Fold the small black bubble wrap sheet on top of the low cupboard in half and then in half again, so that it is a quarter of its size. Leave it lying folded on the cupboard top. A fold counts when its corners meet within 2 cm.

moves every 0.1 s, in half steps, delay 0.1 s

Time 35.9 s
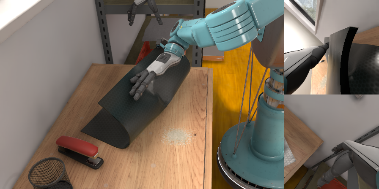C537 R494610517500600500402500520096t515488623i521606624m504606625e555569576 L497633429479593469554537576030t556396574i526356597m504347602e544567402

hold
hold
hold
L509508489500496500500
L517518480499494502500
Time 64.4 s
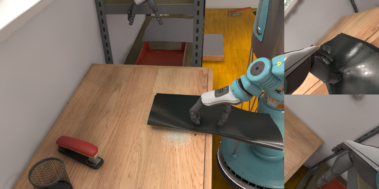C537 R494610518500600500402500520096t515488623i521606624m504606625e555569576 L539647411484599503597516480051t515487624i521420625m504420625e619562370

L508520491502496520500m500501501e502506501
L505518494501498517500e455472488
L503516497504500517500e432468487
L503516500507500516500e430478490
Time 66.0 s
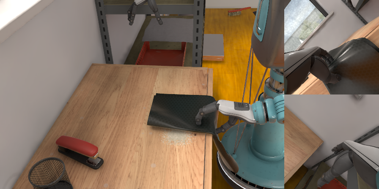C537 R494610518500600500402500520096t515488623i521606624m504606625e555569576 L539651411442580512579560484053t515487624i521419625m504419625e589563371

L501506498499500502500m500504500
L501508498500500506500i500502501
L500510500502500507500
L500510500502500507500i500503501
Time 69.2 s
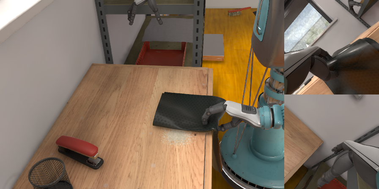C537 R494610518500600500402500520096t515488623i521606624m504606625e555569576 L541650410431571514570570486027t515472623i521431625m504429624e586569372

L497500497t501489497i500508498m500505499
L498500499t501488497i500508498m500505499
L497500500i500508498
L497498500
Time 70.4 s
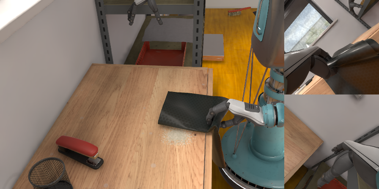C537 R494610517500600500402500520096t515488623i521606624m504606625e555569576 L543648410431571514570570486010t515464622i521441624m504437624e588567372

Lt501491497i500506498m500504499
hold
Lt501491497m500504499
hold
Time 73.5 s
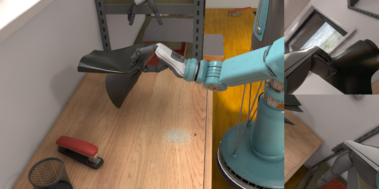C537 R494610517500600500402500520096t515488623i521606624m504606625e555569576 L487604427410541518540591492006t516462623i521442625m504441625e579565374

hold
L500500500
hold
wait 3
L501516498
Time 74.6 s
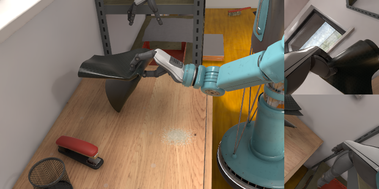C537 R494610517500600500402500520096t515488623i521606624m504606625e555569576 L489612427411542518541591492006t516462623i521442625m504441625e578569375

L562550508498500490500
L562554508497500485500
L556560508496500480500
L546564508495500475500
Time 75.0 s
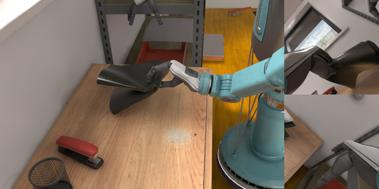C537 R494610517500600500402500520096t515488623i521606624m504606625e555569576 L502624429415550517549587490006t515463623i521442625m504441625e580570375

L535564509493500471500
L526558506495500469500
L519550506495500469500
L510538503495500472500
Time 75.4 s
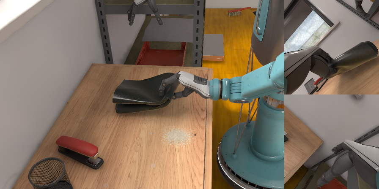C537 R494610517500600500402500520096t515488623i521606624m504606625e555569576 L509637430427567515566574487006t515463623i521442625m504441625e580571375

L506530502494502476500
L503522503496502483500
L502514501498500487500
L500508500
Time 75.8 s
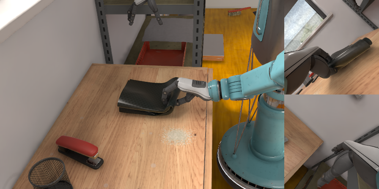C537 R494610517500600500402500520096t515488623i521606624m504606625e555569576 L511643431438577513576563484007t515463623i521442624m504441625e580570375

L500502500
hold
hold
hold
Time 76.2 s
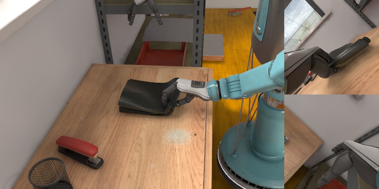C537 R494610517500600500402500520096t515488623i521606624m504606625e555569576 L511644431439579512577562484007t515463623i521442624m504441625e580570375

hold
L500502500500504497500
L498502499500508497500
L498500499498512496500
L498500499498516496500
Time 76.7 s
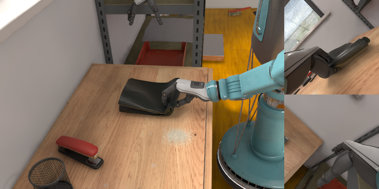C537 R494610517500600500402500520096t515488623i521606624m504606625e555569576 L511644431442580515577560480006t515463623i521442624m504441625e581569374

L498502499500516494500
L500502500500514494500
L500502500498512496500
L500500500498508499500
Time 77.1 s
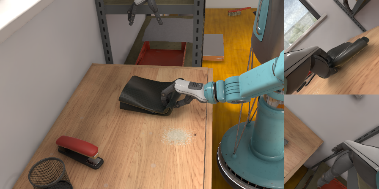C537 R494610517500600500402500520096t515488623i521606624m504606625e555569576 L511645431446582520577558471006t516463623i521442624m504441624e582567373

hold
hold
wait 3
L500502500498500490500
L501504498494500482500t501492497i500504498m500501499
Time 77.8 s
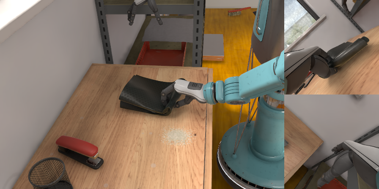C537 R494610517500600500402500520096t515488623i521606624m504606625e555569576 L511645431447582520577557470006t516463623i521442624m504441624e583566373

L501502498491500477500t500501500i500498500m500497500
L503502497488500474500t499508501i500493501m500494501
L501500498489500472500t499508501i500493501m500494501
L500500500491500471500t499508501i500494501m500495501
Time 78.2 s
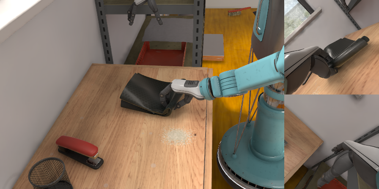C537 R494610517500600500402500520096t515488623i521606624m504606625e555569576 L512645430462591514585541467015t515467624i521438625m504437625e584563372

L497500500491500471500t500507501
L499500502489500472500t500506500i500498500
L499500502490502475500t500504500
L499502502491502479500
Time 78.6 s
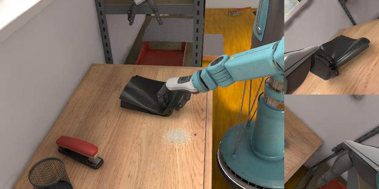C537 R494610517500600500402500520096t515488623i521606624m504606625e555569576 L513645430480598508591521465026t515475625i521433625m504433625e583562372

L499502502494500482500t500498500
L500502500496500486500t501491498i500505499m500502499
L500504500497500492500t501484497i500509498m500505499
Lt501483495i500510497m500505498
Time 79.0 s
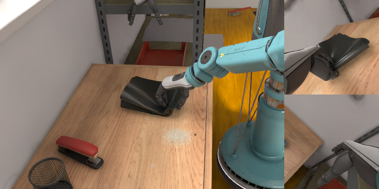C537 R494610517500600500402500520096t515488623i521606624m504606625e555569576 L513644430491600504593510463022t515471624i521435625m504434625e581562373

Lt501488497i500508498m500504499
Lt501494499i500505499
Lt501498500i500503500
Lt499514502i500502499m500501500
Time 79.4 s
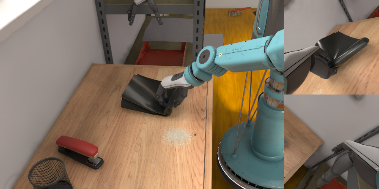C537 R494610517500600500402500520096t515488623i521606624m504606625e555569576 L512645431491600503593509463010t515463622i521439624m504437624e581562373

Li500502499
Lt497517502
Lt497514502
Lt497511501
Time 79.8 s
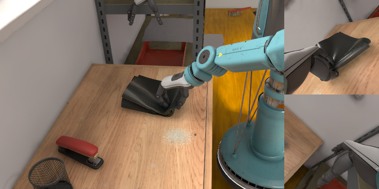C537 R494610517500600500402500520096t515488623i521606624m504606625e555569576 L512645431492600503593509463025t514479625i521441624m504439624e581562373

Lt498509501
Lt498509500
Lt499508500
Lt499508500
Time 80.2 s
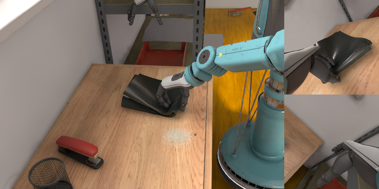C537 R494610517500600500402500520096t515488623i521606624m504606625e555569576 L513645430492600503593509463037t511492626i521441623m504439623e581562373

Lt499507500
Lt499507499
Lt498509498
Lt499508498
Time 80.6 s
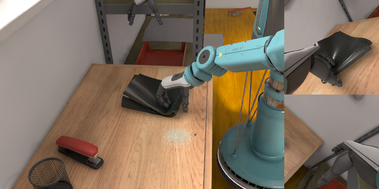C537 R494610517500600500402500520096t515488623i521606624m504606625e555569576 L513645431492600503593509463046t510500625i521441623m504439623e581562373

L501498498
L498484499
L497468500
L494456500
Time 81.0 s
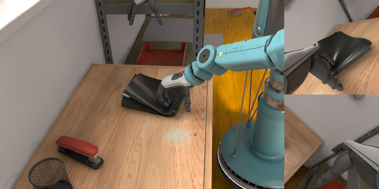C537 R494610517500600500402500520096t515488623i521606624m504606625e555569576 L512642430492600503593509463053t509507624i521441623m504438624e582561373

L494454500
L496460502
L497472500
hold
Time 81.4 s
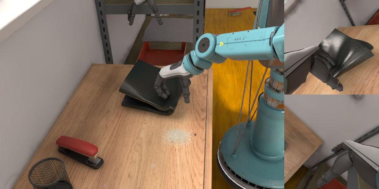C537 R494610517500600500402500520096t515488623i521606624m504606625e555569576 L511634431492600503593509464053t509507624i521441623m504438624e584558372

hold
L499500502
hold
hold
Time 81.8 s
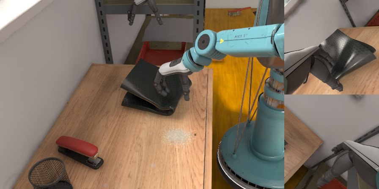C537 R494610517500600500402500520096t515488623i521606624m504606625e555569576 L511633431492600503593509464053t509507624i521441623m504438624e584558372

hold
hold
hold
hold
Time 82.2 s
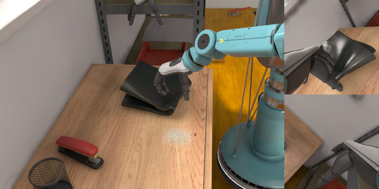C537 R494610517500600500402500520096t515488623i521606624m504606625e555569576 L511633431492600503593509464053t509507624i521441623m504438624e584558372

hold
hold
hold
hold
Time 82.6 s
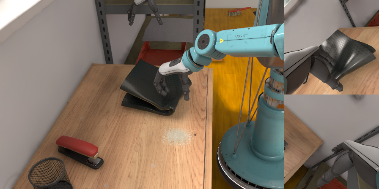C537 R494610517500600500402500520096t515488623i521606624m504606625e555569576 L511633431492600503593509464053t509507624i521441623m504438624e584558372

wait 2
L513498509503502505500
L530496520505502512500
L545492530507504516500
L551490536507506519500
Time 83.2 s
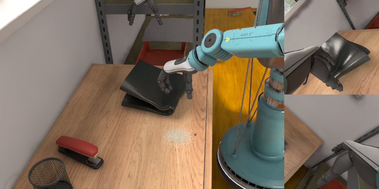C537 R494610517500600500402500520096t515488623i521606624m504606625e555569576 L516632435484599506591517462053t509507624i521441623m504438624e587557371

L551492536509506521500
L546494532508506518500
L538494527508506515500
L530494520505504512500
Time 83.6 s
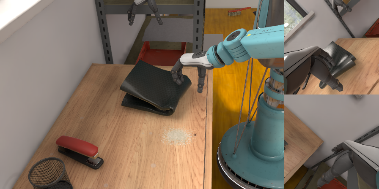C537 R494610517500600500402500520096t515488623i521606624m504606625e555569576 L526630442472595513586531460053t509507624i521441623m504438624e591556370

L518496513
hold
hold
L499500502502500501500
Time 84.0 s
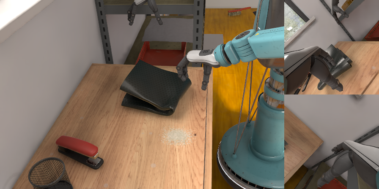C537 R494610517500600500402500520096t515488623i521606624m504606625e555569576 L528629443470594514585534460053t509507624i521441623m504438624e591556370

hold
hold
Li500499501
Lt518491503i500489503m500494502
Lt547467499i502461500m499470507
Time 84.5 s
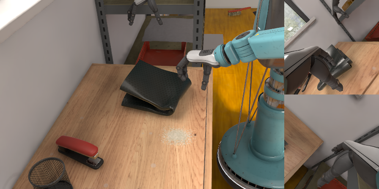C537 R494610517500600500402500520096t515488623i521606624m504606625e555569576 L528629444469594515585534460053t509507624i521440624m504438624e591556370

Lt562439483i504433486m499439500
Lt546419462i505435477m500428485
Lt505418452i504455474m501441474
Li502481485
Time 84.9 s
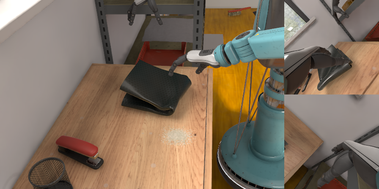C537 R494610517500600500402500520096t515488623i521606624m504606625e555569576 L528629444469594515585534460053t578439602i525371611m504371621e591556370

Lt479472482i501492492
Lt488491496i500495495m500494494
L501504498t494497499m500496496
L504526501i500498498
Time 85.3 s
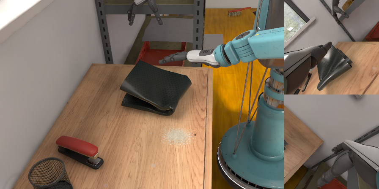C537 R494610517500600500402500520096t515488623i521606624m504606625e555569576 L528629444469594515585534460030t557397575i527357598m505348604e591556370

L507550504502500501500t499499499
L509564502502500504500t500499499
L512570502
L512574502502500504500
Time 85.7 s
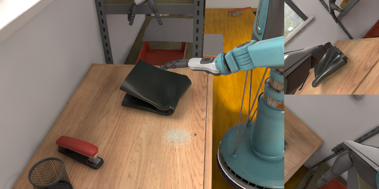C537 R494610517500600500402500520096t515488623i521606624m504606625e555569576 L529640444467593516584536460030t556396575i527356597m505347602e585562372

L513572500502500504500t501500500
L521564497502500504500
L528552495502500504500t499500500
L529536493t497499500
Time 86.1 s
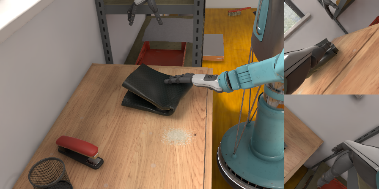C537 R494610517500600500402500520096t515488623i521606624m504606625e555569576 L533654444464592517583539461031t557397574i527356597m505347602e581570374

L525522495
L515510497t496499500
L506502500500500500500t501500500
hold
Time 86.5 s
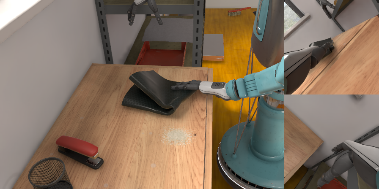C537 R494610517500600500402500520096t515488623i521606624m504606625e555569576 L537658443464592517583540461029t553395574i527356597m505346602e581572375

hold
hold
hold
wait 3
L498510499500500503500e489508507
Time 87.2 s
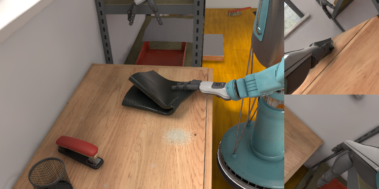C537 R494610517500600500402500520096t515488623i521606624m504606625e555569576 L537658443464592518583540461030t556396574i527356597m505346602e581572375

L497520500502500504500
L497524500502500504500
L499524502502500504500
L499522502502500504500
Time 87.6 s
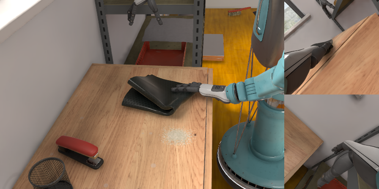C537 R494610517500600500402500520096t515488623i521606624m504606625e555569576 L536661443461590518581543461030t556396574i527356596m505346601e578575377

L499522502500500503500i500501501
L500516500500500500500i500502502m500503503
Li500503504
Li500504505m500505505
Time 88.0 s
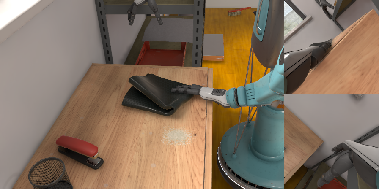C537 R494610517500600500402500520096t515488623i521606624m504606625e555569576 L536663444457588520580547462032t556396574i527354594m504344599e578578378

Li500505505m500505506
Li500505506m500505506
Li500505506m500505506
Lt500501501i500506506m500506507
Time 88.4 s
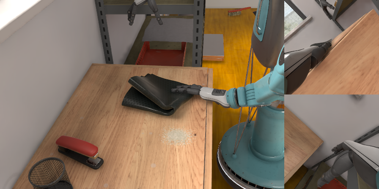C537 R494610518500600500402500520096t515488623i521606624m504606625e555569576 L536663444457588520580548462031t556396574i527354594m504345599e578578378

Li500506506
Li501506506m500506507
Li501506507m500506507
Lm500506507
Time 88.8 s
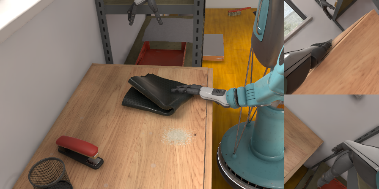C537 R494610518500600500402500520096t515488623i521606624m504606625e555569576 L536663444457588520579548463031t556397575i527356596m504346601e578578378

hold
Lt499499500m500506507
L504500498i500506507m500507507
L504480498
L503452497497500492500
L501428496t501500500
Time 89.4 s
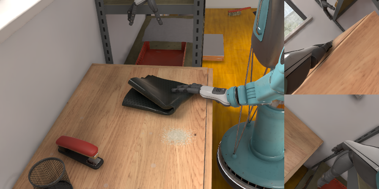C537 R494610517500600500402500520096t515488623i521606624m504606625e555569576 L536660443458589520580546462026t555396575i527360601m504350606e580574376

L490416484498500496500i500498498m500498498
L475422468498502496500i500496495m500495495
L459440452i500496495m500495495
L448464440500500497500
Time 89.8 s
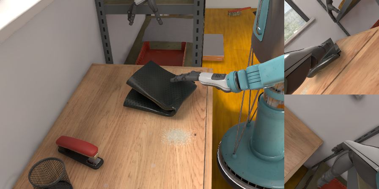C537 R494610517500600500402500520096t515488623i521606624m504606625e555569576 L533644439461590519581543461028t556396575i527359599m504349604e589559371

L445484438500500497500t499500500i500498498
L449494443500504500500i500499499m500499499
L455500454
L465504464500504500500
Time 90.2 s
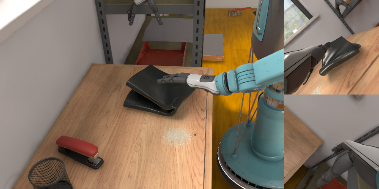C537 R494610517500600500402500520096t515488623i521606624m504606625e555569576 L521641425462591519581542460030t555396575i527357597m504347602e592555370

L477504478
hold
hold
hold
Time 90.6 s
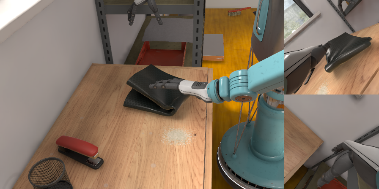C537 R494610517500600500402500520096t515488623i521606624m504606625e555569576 L518641423463591520581542459030t555396575i527357597m504347602e592556370

L500500500
hold
hold
L503512497500504500500
L506530490500508500500
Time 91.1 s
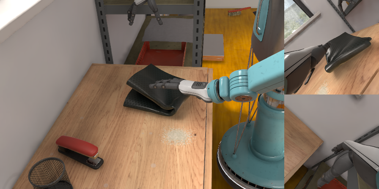C537 R494610517500600500402500520096t515488623i521606624m504606625e555569576 L518642422463591520580542458030t555396575i527357597m504346602e592556370

L509546489500508500500
L510552495
L508554499500498503500
L507554501500492503500
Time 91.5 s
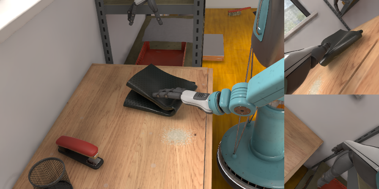C537 R494610517500600500402500520096t515488623i521606624m504606625e555569576 L520652421463590521579543456030t555396575i527357597m504346602e587561371

L510552501500490500500
L517548501498488499500
L520538501498488499500
L516528500498490499500
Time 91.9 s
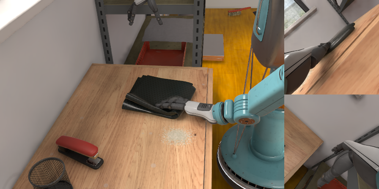C537 R494610518500600500402500520096t515488623i521606624m504606625e555569576 L523662421460590518582544463031t554396574i527356596m504345600e583568373

L511520499t501500500m500502502
L508514497498498496500m500503504
Lt502501501i500502503m500504505
Lt502502502i499503504m500505506
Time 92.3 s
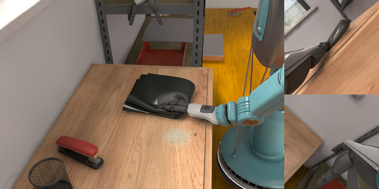C537 R494610518500600500402500520096t515488623i521606624m504606625e555569576 L524662421460590518583544465031t555395573i527354594m505343598e582569374

Li499504505m500506507
Lt502502503m500506507
Li499504505m500506507
Li499505505m500507507
